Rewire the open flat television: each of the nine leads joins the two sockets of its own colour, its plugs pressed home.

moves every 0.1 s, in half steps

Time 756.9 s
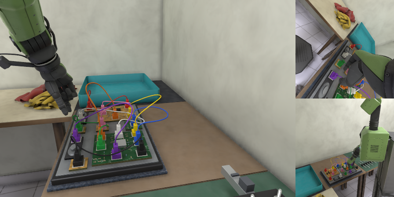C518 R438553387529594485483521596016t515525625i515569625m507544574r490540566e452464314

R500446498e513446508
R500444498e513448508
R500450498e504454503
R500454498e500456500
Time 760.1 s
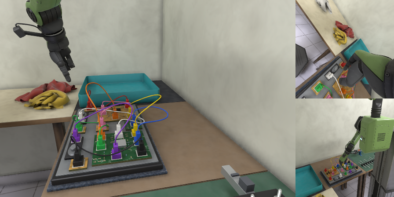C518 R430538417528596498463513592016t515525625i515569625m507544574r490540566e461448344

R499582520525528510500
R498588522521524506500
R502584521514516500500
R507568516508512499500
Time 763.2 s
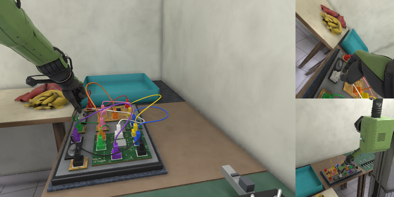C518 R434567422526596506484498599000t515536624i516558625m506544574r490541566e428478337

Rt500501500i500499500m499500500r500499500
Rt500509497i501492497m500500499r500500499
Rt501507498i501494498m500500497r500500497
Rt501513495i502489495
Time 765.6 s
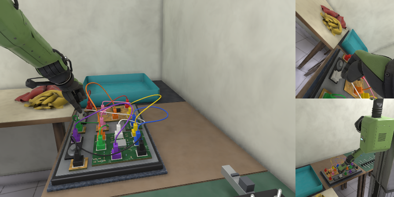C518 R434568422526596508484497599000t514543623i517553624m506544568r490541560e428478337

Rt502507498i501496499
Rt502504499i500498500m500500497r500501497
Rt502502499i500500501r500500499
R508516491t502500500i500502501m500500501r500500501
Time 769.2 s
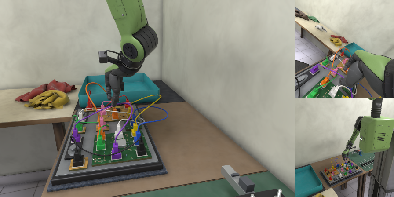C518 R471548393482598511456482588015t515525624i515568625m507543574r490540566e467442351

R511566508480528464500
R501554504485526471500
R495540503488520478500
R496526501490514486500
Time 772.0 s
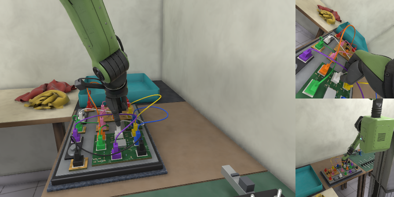C518 R474567394511599503484499599002t515534624i516558625m507543574r490540566e456455342

Rt501511496i502489496m500500499r500500499
Rt500503500i500499500m500501500r501500500
Rr500500501
Rr500500501
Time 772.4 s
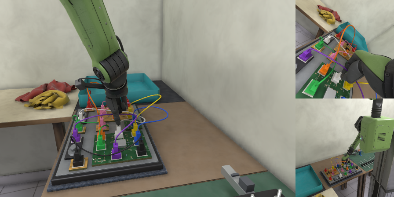C518 R474567394511599503484499599000t515539623i517554624m507544574r490540566e456455342

R500502500i499503501
R500504500502500498500
R500504500
R500504498500500498500
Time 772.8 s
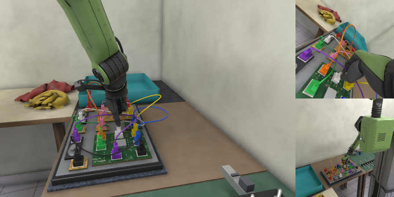C518 R474567394511599504484498599000t515537625i516557626m507544574r490540567e456456342

R501504496
R501504494
R501504496500500498500m500499500
R500504498
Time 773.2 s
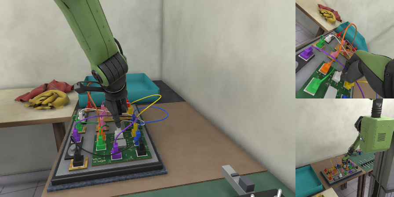C518 R475568393513599504484498599000t515537625i516557626m507544574r490540567e455457342

hold
R500504498t500499500
hold
R501504496
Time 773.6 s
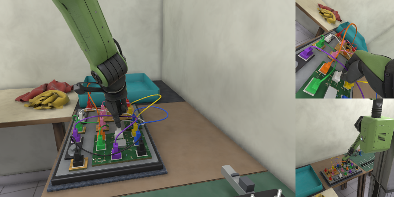C518 R475568393513599505484498599000t515537624i516557626m507543574r490540567e455457342

hold
hold
R501506496i500499500
R501506496498502498500
R499508496
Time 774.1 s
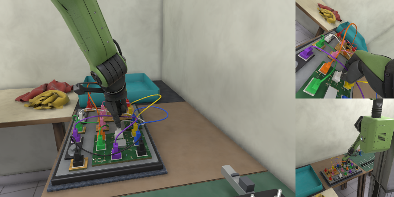C518 R474569393514599504484498599000t515537624i516557626m507543574r490540567e454457342

R501508496t501499500
R501508494500500498500
R504508490
hold
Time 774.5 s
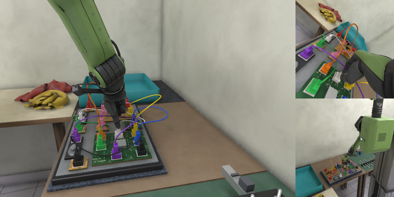C518 R474569393515599505484497599000t515536624i516555625m507543574r490540567e454458341

R505508493i499501500
Rt500501500i499502500
hold
Ri500501500
Rt501506498i501494498m500500499r500500498
Rt501512496i502488496m500500497r500500497
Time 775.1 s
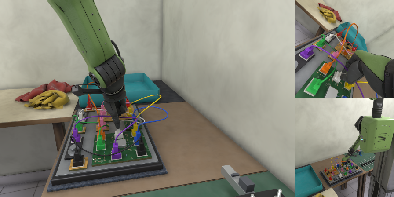C518 R474569393515599505484497599000t515536624i516556625m507543574r490540567e454458341

R503508494t502518493i503482493
R503510492t503519493i504480492m500500497r500500497
Rt502519493m500500497r500500497
Rt502518493i503482492m500500497r500500497
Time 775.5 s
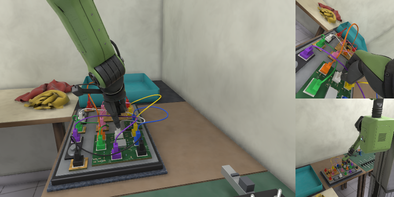C518 R474569394515599505484497599000t515537624i516555625m507543570r490540562e454458342

R503510492498502500500t502516495i503484494m500500497r500500497
Rt502513495i503487495m500500497r500500497
Rt501512496i502488496m500500497
Rt501510497i501490497m500500497r500501497
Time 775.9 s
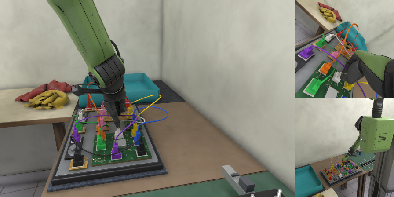C518 R474569394515599505484497599000t515537624i517555625m507544567r490540559e454458342

R504510490t501510497i501491497m500500497
hold
Rt501508498i501493498m500501498r500501499
Rt501507498i501494498r500502500
Rt501506499i501495499m500501500r500501500
R503508492t501505499i501496499m500500502r500500501
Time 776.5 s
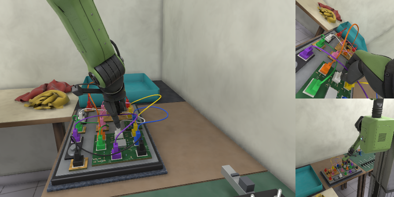C518 R474569394515599505484497599000t515537624i516554625m507545563r490543556e454458342

R503504496498500500500i501497499r500499502
R500502498t500503499i500499499m500499503r500499503
R500500500500498502500t500500499i499502500m500498504r500499505
R500498498t500490500i499513500m500497505r500499506
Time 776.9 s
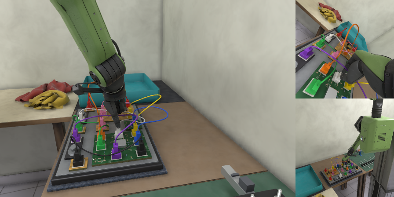C518 R474569394514599504483498599000t515536624i516555625m507544567r490541560e454457342

R500494500498498502500t500485500i499518500m499500507r500499506
R498486500495498503500t500483501i499519500r500499504
R496478499493496505500t500492500i499508500
R494472499491492505500t500498500i500501500
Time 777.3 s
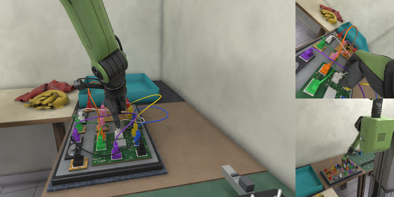C518 R474567394513599502482500598021t515522624i515573625m506543573r490540565e457453343

R492470499491490506500t500501500m500500501
R494468499498486512500
R500464498507480517500t500501500
R503468496509482516500
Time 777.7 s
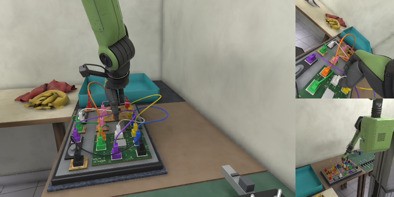C518 R473561393506600500472502596021t515522624i516572625m506543574r490540566e464446347

R502478498506488511500
R500488498503494507500
hold
hold
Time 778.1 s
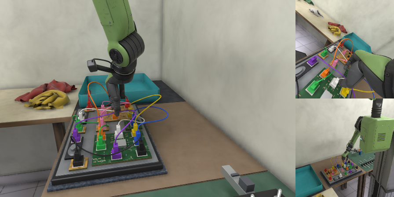C518 R473556393498600504465495594021t515522624i516572625m506543574r490540566e465444348

hold
R502484500502496511500
R502464498506492521500t500497500i500502500
R507442493508490534500
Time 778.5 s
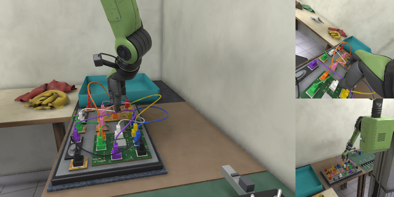C518 R473551393487599507462489592022t515521624i516573625m506543574r490540566e467442350

R508424487508490544500t500494500i500505500
R512412478508492548500t500496500
R516408468506494548500t500496500i499504500
R518406456502500545500t500496500i499504500
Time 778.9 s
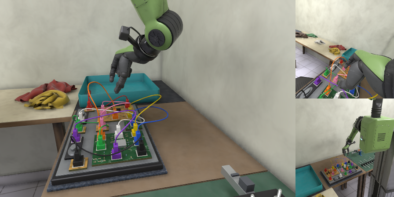C518 R475532388454588510464472589030t515516624i515578625m506543574r490540566e469440354

R521408447501504543500t500496500i500504500
R523414437497506540500t500495500i500505500
R524420435496508536500
R520434445495508528500t500494500i500505500
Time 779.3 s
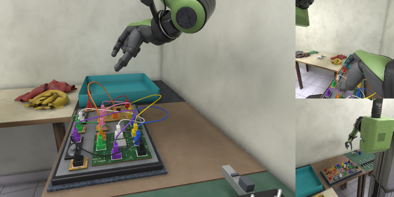C518 R480514375433573511478466591038t515511624i515583625m506543574r490540566e469441354

R511450459497508518500
R504472478498504510500
hold
hold
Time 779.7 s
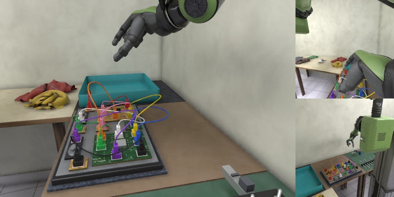C518 R481509371429569512482466592043t515507624i515586625m506543574r490540566e468442353

hold
hold
hold
hold
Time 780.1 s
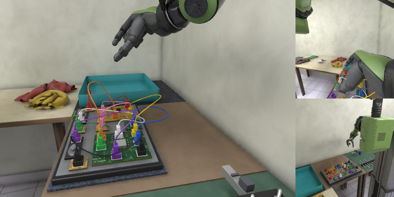C518 R481509371429569512482466592043t515507624i515586625m506543574r490540566e468442353

hold
R500500500
hold
hold
